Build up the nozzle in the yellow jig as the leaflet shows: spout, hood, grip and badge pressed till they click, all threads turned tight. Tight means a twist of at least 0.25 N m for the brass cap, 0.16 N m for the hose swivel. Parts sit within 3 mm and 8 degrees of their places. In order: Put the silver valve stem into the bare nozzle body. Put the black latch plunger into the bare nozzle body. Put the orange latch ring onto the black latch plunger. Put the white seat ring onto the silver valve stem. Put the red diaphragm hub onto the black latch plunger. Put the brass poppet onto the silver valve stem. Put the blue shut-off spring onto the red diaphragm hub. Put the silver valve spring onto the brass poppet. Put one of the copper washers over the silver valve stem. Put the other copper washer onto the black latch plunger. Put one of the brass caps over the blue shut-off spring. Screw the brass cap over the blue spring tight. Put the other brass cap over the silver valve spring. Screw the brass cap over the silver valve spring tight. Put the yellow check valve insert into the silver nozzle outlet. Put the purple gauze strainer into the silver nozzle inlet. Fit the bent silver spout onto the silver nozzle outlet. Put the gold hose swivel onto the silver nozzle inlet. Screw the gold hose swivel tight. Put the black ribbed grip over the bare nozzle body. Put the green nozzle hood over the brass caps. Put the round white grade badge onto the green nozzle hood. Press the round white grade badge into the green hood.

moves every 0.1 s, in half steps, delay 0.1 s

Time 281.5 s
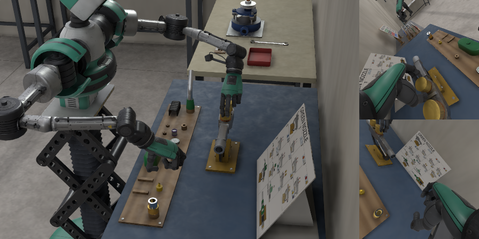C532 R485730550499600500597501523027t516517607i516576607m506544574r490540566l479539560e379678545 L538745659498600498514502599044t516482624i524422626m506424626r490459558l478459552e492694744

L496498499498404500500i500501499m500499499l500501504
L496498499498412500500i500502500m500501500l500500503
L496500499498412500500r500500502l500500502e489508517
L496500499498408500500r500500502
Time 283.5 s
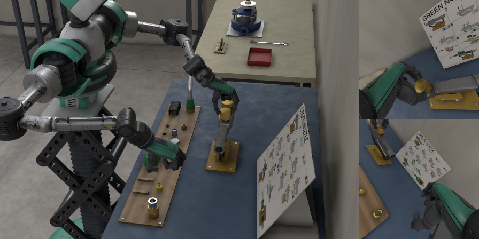C532 R485730549499600500597501523027t516517607i516576607m506544574r490540566l479539560e379679545 L537745658503600498400503497036t515479625i523427625m506428626r490459566l478461560e492698743

L500500502500606500500t501477493i499513497m500510496r500500497l501500497e476478581
L500498502500608498500t502469490i498517496m500515495
L500498502500602500500r500500497l501500497e485472546
L500498502500596500500i498517496m500515495r500500497l501500497
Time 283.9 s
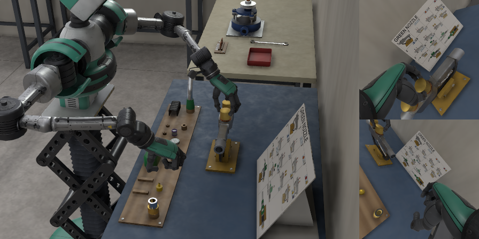C532 R485730550499600500597501523027t516517607i516576607m506544574r490540566l479539560e379679545 L537745659502600497419503559033t516477624i524428625m506429625r490460563l479461557e488694754

L502498502498590500500
L502498502498586500500r500500497l500500498
L502498502500588500500
L504500501500594500500r500499497l500500498
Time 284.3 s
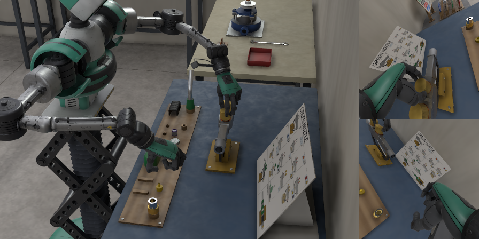C532 R485730549499600500597501523027t516517607i516576607m506544574r490540566l479539560e379679545 L537745659499600497470503595033t516476624i524428625m506429625r490460560l479461554e488692756

L504500499500602500500
L504500499500608500500e530502400
L504500499500610502500r500499498l500499499
L502502498500606502500
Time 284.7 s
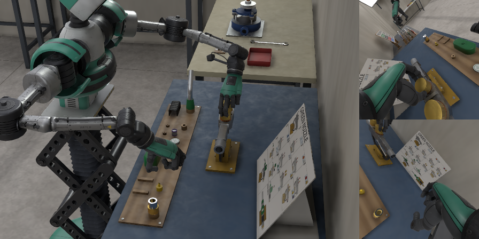C532 R485730550499600500597501523027t516517607i516576607m506544574r490540566l479539560e378678545 L538745658497600498549503587033t517476624i524428626m506429625r490459558l479461552e494694735

L502502498500598500500e515470356
L500500498502566500500t500471490i497518495r499499499l500499499
L500500500502528500500
hold
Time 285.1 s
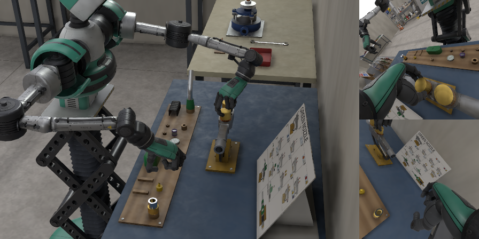C532 R485730549499600500597501523027t516517607i516576607m506544574r490540566l479539560e379679545 L538745658496600499583504555033t517476624i524428625m506429625r490458556l478459551e496690716

hold
L502500500502498500500t500476493i499514497m500512496l500499500
L502500500502490500500t500491498i500506499m500505499
L502500502500458500500t501500500i500499500m500499500l500501500
